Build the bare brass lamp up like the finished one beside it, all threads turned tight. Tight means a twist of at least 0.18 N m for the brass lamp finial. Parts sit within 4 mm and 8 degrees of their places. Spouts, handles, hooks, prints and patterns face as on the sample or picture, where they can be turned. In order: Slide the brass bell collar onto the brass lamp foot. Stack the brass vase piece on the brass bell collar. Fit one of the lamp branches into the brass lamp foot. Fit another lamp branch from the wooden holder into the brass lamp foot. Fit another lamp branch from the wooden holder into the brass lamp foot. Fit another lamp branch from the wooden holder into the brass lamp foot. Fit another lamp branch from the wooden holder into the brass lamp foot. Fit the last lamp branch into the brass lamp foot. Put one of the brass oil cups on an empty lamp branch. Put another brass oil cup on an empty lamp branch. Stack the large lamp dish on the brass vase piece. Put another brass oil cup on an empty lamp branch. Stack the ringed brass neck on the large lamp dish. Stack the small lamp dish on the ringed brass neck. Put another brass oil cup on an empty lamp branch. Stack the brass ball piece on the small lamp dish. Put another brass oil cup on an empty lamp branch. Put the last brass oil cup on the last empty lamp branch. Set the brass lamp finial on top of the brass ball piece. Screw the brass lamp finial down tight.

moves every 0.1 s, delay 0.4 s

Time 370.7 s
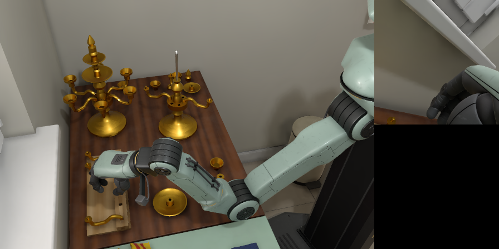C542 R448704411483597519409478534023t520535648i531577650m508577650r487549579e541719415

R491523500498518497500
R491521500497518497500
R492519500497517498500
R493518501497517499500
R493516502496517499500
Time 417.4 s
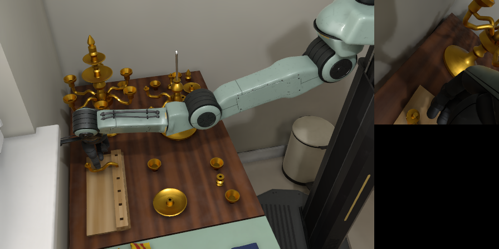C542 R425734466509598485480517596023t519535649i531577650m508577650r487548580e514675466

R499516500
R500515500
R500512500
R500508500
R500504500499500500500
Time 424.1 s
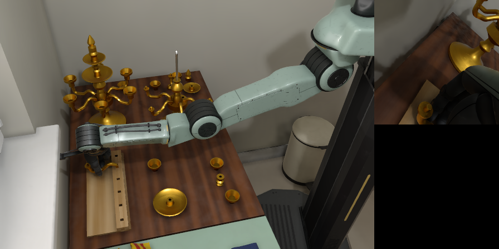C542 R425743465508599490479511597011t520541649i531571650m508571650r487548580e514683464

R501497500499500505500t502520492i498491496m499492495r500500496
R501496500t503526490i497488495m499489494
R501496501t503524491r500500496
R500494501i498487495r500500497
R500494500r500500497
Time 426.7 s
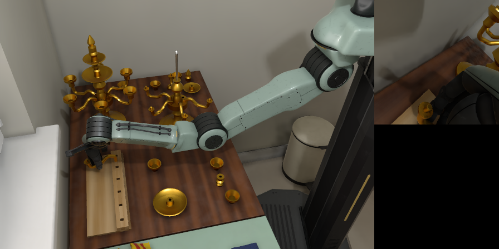C542 R425736465507600494448508585006t519544648i531569650m507569649r487552567e521700466

R500482500499482500500
R500480500499482500500
R500477500499482500500
R500474500499482499500
R500472501499482499500
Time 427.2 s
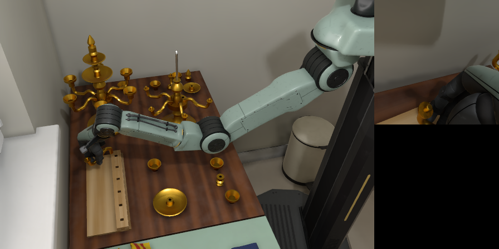C542 R425728465508600497422508562006t519544648i531569650m507569649r487552567e523705470

R500470500498483499500
R500467501498484500500
R501467500499487500500
R501470500499491499500
R500482500499496499500
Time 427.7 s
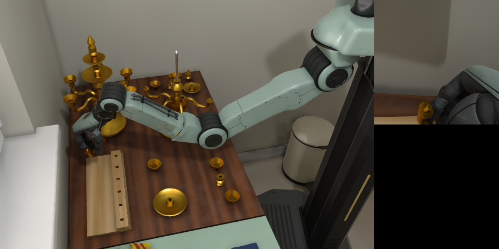C542 R425715465510599499405510531006t519544648i531569650m507569649r487552567e520701474

hold
R500500500
R500499500500500500500
hold
R501498500
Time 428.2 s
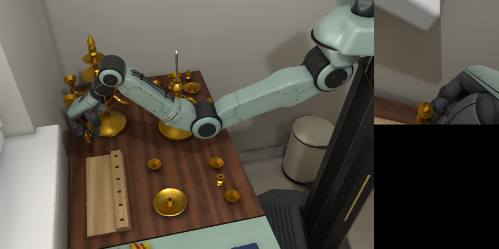C542 R425701465511599499401511513006t519544648i531569650m507569649r487552567e516694476

R500495500e500496500
R500491500e500491500
R500487500e500487500
R501485500e500485500
R500482500e500482500
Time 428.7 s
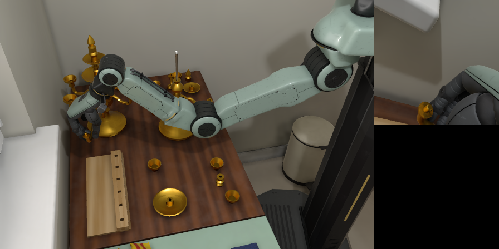C542 R425701465511599499401511513006t519544648i531569650m507569649r487552567e516693476

R500479500e500480500
R500476500e499478500
R501475500e499478500
R501477500e499479500
R500480500e500480500
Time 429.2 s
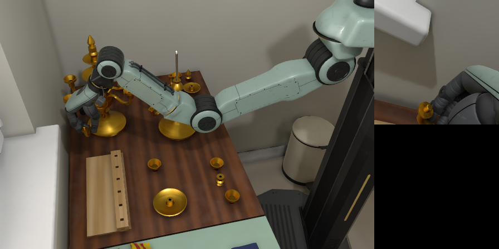C542 R425693465511599499401511513006t519544648i531569650m507569649r487552567e516684476

R500481500e500480500
R500481500e500480500
R500480500e500480500
R500479500e500480500
R501480500e500481500
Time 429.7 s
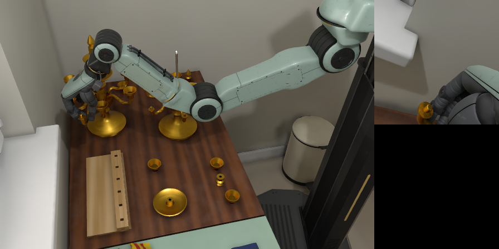C542 R425680465511599499401511513006t519544648i531569650m507569649r487552567e516672476

R501481500e500481500
R500479500e500480500
R500479500e500480500
R500480500e500480500
R500481500e500481500
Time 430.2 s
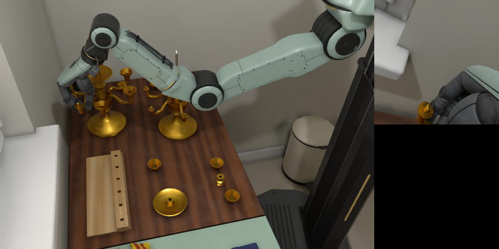C542 R425669465511599499401511513006t519544648i531569650m507569649r487552567e516662476

R500481500e500481500
R501480500e500481500
R501480500e500481500
R500480500i496486495e500481500
R500480500e500481500
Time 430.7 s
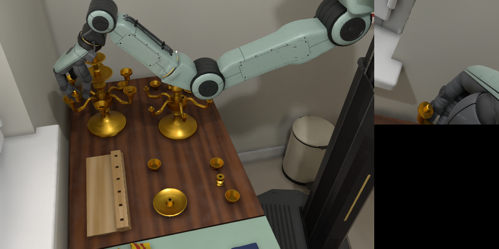C542 R425658465511599499401511513006t519544648i531569650m507569649r487552567e516651476

R500481500e500481501
R500481500e500481501
R500481500e500481501
R501481501e500481500
R501479500e500480500
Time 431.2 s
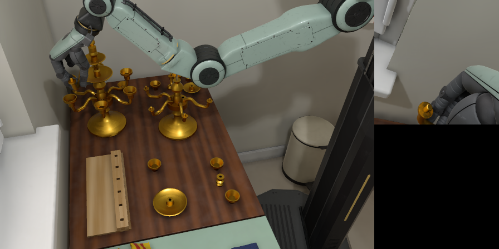C542 R425647465511599499401511513006t519543648i530569650m507569649r487552567e516640476

R500480500e500480500
R500480500e500480500
R500480500e500480500
R500479500e500480500
R501480500e500481500
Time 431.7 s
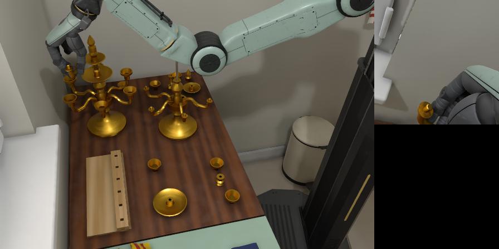C542 R425637465511599499401511513006t519543648i530569650m507569649r487552567e516629476

R501479500e500480500
R500479500e500479500
R500479500e500479500
R500478500e500479500
R500478500e500479500
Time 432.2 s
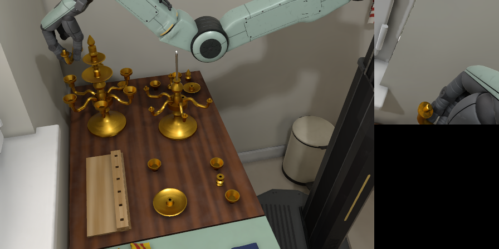C542 R425626465511599499401511513006t519543648i530569650m507569649r487552567e516618476

R501480500e500480500
R501482500e501482501
R500485500e501483501
R500488500e501487501
R500492500e501492501
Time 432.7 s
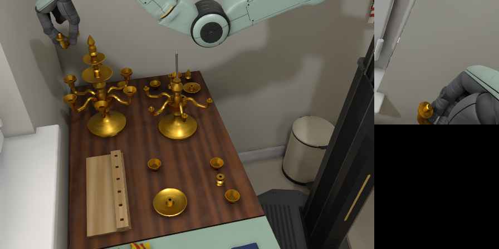C542 R425614465511599499401511513006t519543648i530569650m507569649r487552567e516607476

R500495500
hold
hold
hold
hold
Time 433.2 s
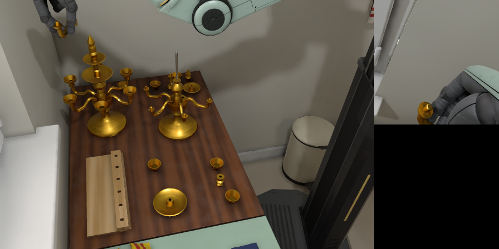C542 R425608465511599499401511513006t519543648i530569650m507569649r487552567e516601476

B492500500
B479500500
B466500500
B458500499
B458500499
B465500499
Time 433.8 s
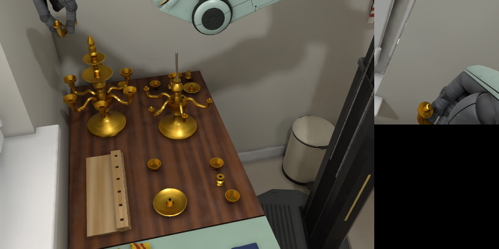C542 R426609465511599499402512513006t519543648i530569650m507569649r487552567e520601476

R496502501 B477500500
hold
Rt502523491i499487495m500489495
hold
hold
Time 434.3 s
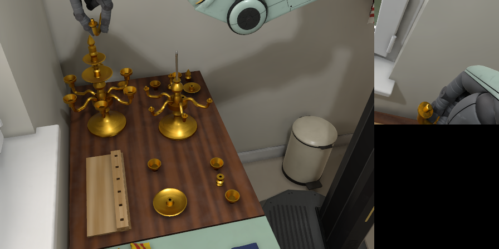C542 R450606464510599499401510513006t519543648i530569650m507569649r487552567e540601475

hold
hold
hold
hold
hold
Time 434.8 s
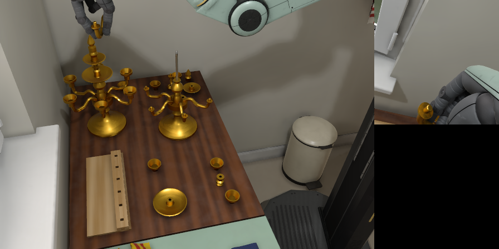C542 R448608464511599499402511513006t519543648i531568650m508569650r487552567e540601476

hold
R508508508
R514519517
R515528524502499500500
R515532530503497500500
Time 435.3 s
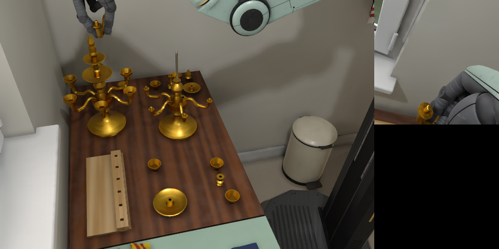C542 R448608464511599499402511513006t519543648i531568650m508569650r487552567e540601475

R515535533504496500500t503524491
R515534534504495501500
R515534535505494502500
R514534536506493501500
R512534537507492501500
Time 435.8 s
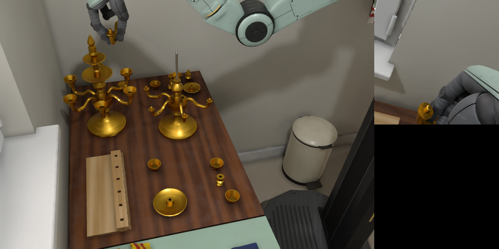C542 R455621476510599502401510511006t519543648i531568650m508569650r487552567e548617483

R511533537507491502500
R511533537507490502500
R512533538507489503500
R513533538507487504500
R513532539507485504500
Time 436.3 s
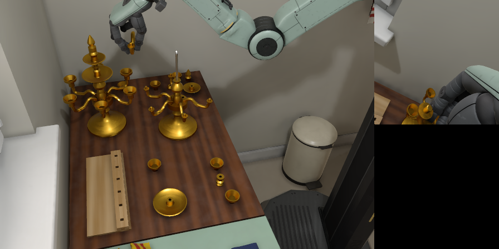C542 R462641497506599514400506498006t519543648i531568650m508569650r487552567e561632493

R512531538507484504500
R512531537506484504500t504524491i497487495
R513529535505484504500
R513527533504483504500
R514525530504482504500
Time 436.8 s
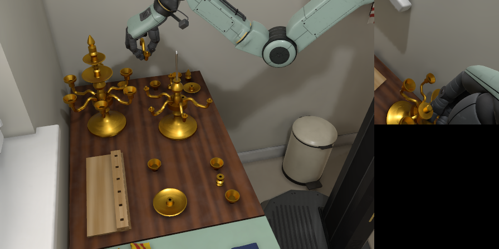C542 R468659519494596527404501473006t519543648i531568650m508569650r487552567e575643502

R513523528504482503500
R513523526503483503500
R513521525502483503500
R514519523501482502500
R514517520501481501500
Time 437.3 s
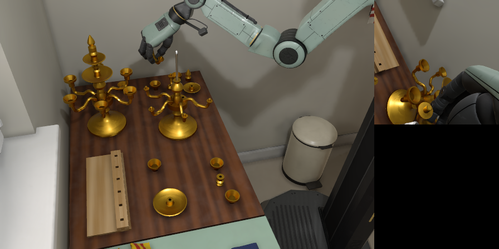C542 R474675538476592530418498443006t519543648i531568650m508569650r487552567e585647510

R514517518500481500500
R513516516500482500500
R513514514500482499500
R514514511500482498500
R514513509500482497500
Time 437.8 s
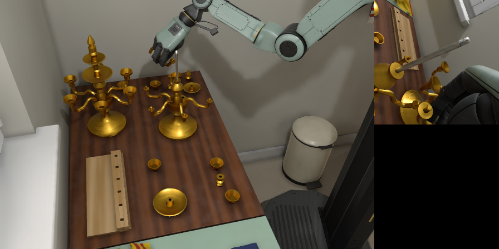C542 R481686550463590522442496418006t519543648i531568650m508569650r487552567e586645520

R514512508500482497500
R513510506500482496500
R513509503501482495500
R513508501502483495500
R513508499502483495500
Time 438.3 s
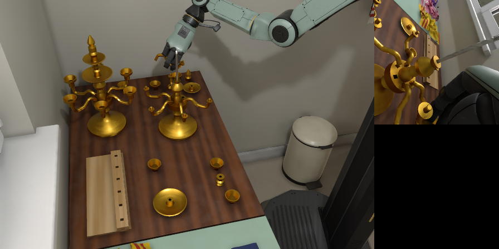C542 R488695557460591508474497403006t519543648i531568650m508569650r487552567e580636531

R512508497502483494500
R512507495503483493500
R512506492503483493500
R511505490504483493500
R511504489505484493500
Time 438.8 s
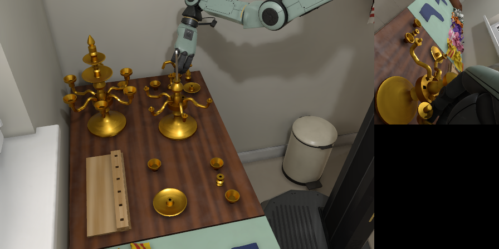C542 R495700558466594497508500400006t519543648i531568650m508569650r487552567e572626537

R511504487506484493500
R511505484506485493500
R511505483507485493500
R509504483507486494500
R507503483507488494500
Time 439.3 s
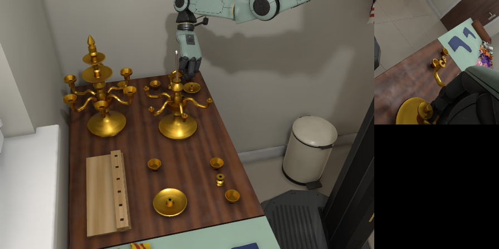C542 R502704553480598496540505408006t519543648i531568650m508569650r487552567e565621534

R505503486506491495500
R504504490504494497500
R503503494502497499500
R501501497501499499500
hold
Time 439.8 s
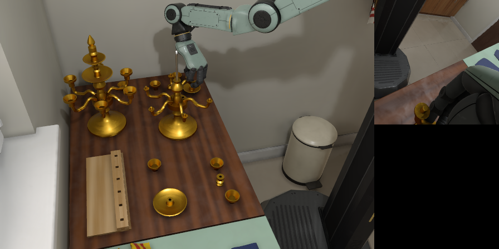C542 R508706544491599505563510423006t519544648i531568650m508569650r487552567e564627523

hold
hold
R499500499502502499500
R497501499503503498500
R498501499
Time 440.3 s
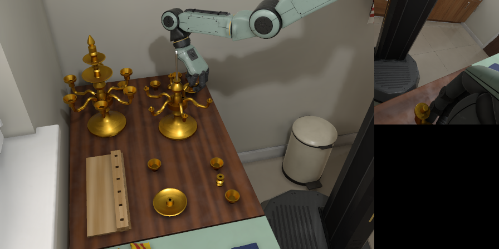C542 R509708542493599508567511426006t519544648i531568650m508569650r487552567e564628521

R499501500501501499500
R500502500t504523491m499488494
R500502500
hold
R500501500
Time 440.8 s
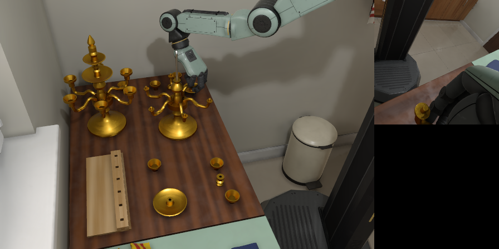C542 R509708542495599511565511425006t519544648i531568650m508569650r487552567e563627521

hold
hold
hold
hold
hold
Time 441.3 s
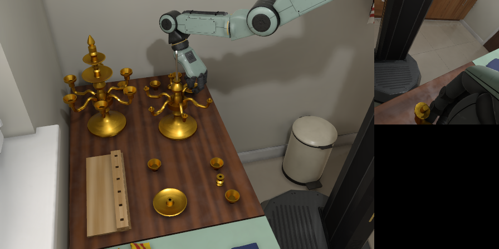C542 R508710542496599512565512424006t520544648i531568650m508569650r487552567e562626521

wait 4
R500500499
R500503499500499501500
R501505499500499502500
R500506499
R499506500
R499505500
R499504500
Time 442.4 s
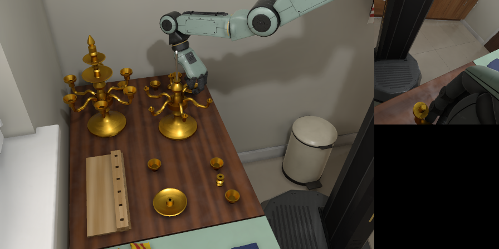C542 R509711542494599511565512425006t520543648i531568650m508568649r487552567e563627521

hold
hold
R500500499t502523491
hold
Rt501518494i498490496m500492496
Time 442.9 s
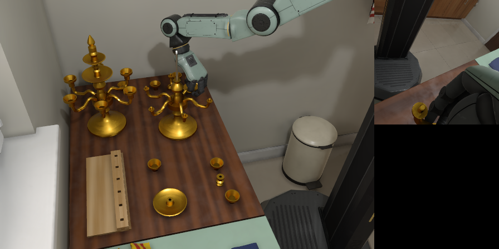C542 R509714542494599511565513425005t520543648i531568650m508568649r487552567e562626521

R499500500500499500500t500506498i499497499m500497499
Rt500499500i500501500m499500500
Rm500501500
R500499499500501500500i500501500
Rt500499500i500501500m500501500
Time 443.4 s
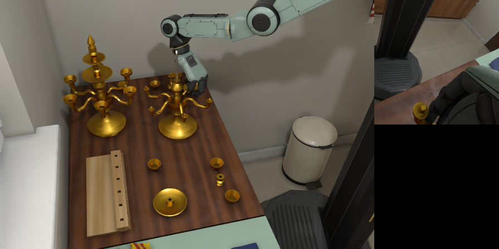C542 R509714542494599511566513426006t520543648i531568650m508569649r487552567e562626521

R501499500t500497500i500503500m500503500
R501497500t500493500i500507500m500507500r500498503
R500495500m500506500r500497507
R500493500499501503500t500497500r500497508
R500491500498502505500m500501500r500498508
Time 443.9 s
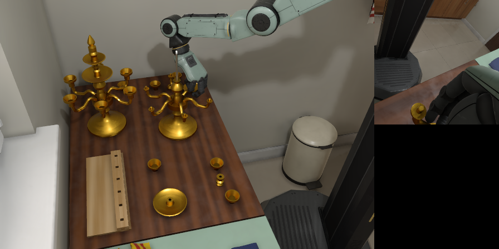C542 R508713542494599512565513425011t520541649i531571650m508571650r487552567e562626521

R501491500498504508500
R501489498497505511500t499500500r500500504
R502489494496506513500
R502489490495507515500
R502489485495509515500
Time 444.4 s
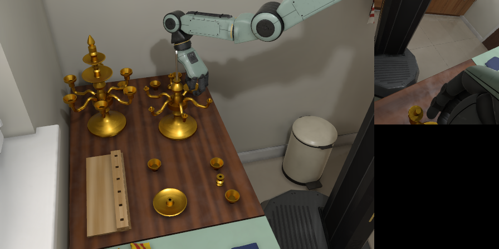C542 R508709542487599510561516423022t520535649i531577650m508577650r487548578e569633520

R502490480495510515500
R504492471495510514500
R506494462495511512500
R507500455496510508500
R509506451496508503500
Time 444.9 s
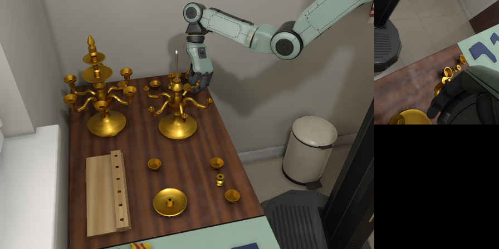C542 R508702535462592505544523413023t519535649i531577650m508577650r487548580e587647514

R511511450496506499500
R512515452496505495500
R513519455496504492500
R514522458497503490500
R516525460497502489500
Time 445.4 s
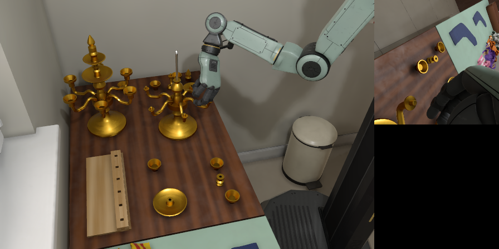C542 R513703510453588506526520405023t519535649i531577650m508577650r487548580e605656501

R516526461496502488500
R516526463496502488500
R515525466496501489500
R513521470497501491500
R510515476498500494500
